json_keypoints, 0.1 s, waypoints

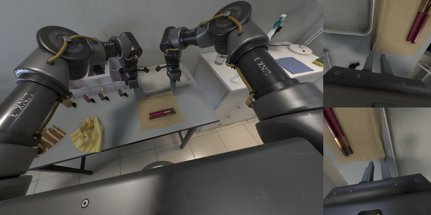R 588 -175 64, -23 -1 -97, 97 5 -23, 20. L 581 52 62, -24 -1 -97, -97 -5 24, 20. Base. Head -11 55. Camera 120 -13 558, 56 -11 -82, -19 -98 0
{"right": {"points": [615.9, -173.6, 180.7, 568.8, -175.9, 68.6, 607.3, -173.9, 59.4]}, "left": {"points": [610.0, 53.5, 178.7, 561.9, 51.1, 67.0, 600.6, 53.0, 57.4]}, "base": [0.0, 0.0, 0.000], "head": [-0.189, 0.967]}

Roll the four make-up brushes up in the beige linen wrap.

{"right": {"points": [601.8, -175.8, 190.3, 551.7, -178.0, 79.2, 593.0, -175.9, 68.8]}, "left": {"points": [590.9, 52.6, 188.3, 539.9, 49.9, 77.6, 581.4, 51.9, 66.8]}, "base": [-0.7, 0.0, -0.001]}
